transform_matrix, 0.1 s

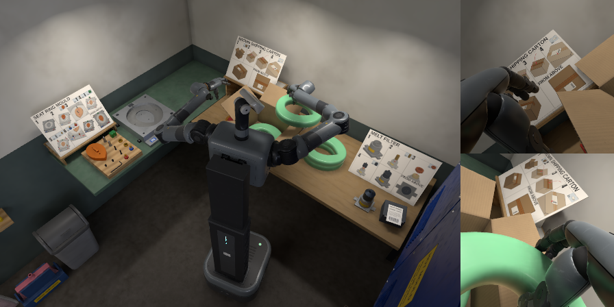R 682 -81 365, 13 9 -99, 79 59 16, 59, tips 17 10 124, 27 85 125, 6 86 124, -16 81 121. L 608 363 347, 49 -18 -85, -80 29 -52, 96, tips 17 13 122, 29 -106 123, 6 -107 125, -18 -107 121. Base. Camera -936 -394 1694, 60 28 -75, 40 -92 -2
right matrix: -0.598 0.791 0.132 0.682 0.801 0.591 0.091 -0.081 -0.006 0.160 -0.987 0.365; gripper: 0.059; thumb: 0.017 0.010 0.124; index: 0.027 0.085 0.125; middle: 0.006 0.086 0.124; ring: -0.016 0.081 0.121
left matrix: -0.341 -0.803 0.490 0.608 -0.940 0.289 -0.182 0.363 0.004 -0.522 -0.853 0.347; gripper: 0.096; thumb: 0.017 0.013 0.122; index: 0.029 -0.106 0.123; middle: 0.006 -0.107 0.125; ring: -0.018 -0.107 0.121
base: 0.000 0.000 0.000

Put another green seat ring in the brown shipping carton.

right matrix: -0.593 0.794 0.132 0.682 0.805 0.586 0.089 -0.029 -0.006 0.159 -0.987 0.364; gripper: 0.044; thumb: 0.020 0.042 0.118; index: 0.026 0.068 0.123; middle: 0.006 0.075 0.123; ring: -0.016 0.077 0.121
left matrix: -0.341 -0.802 0.490 0.608 -0.940 0.289 -0.182 0.363 0.005 -0.523 -0.852 0.347
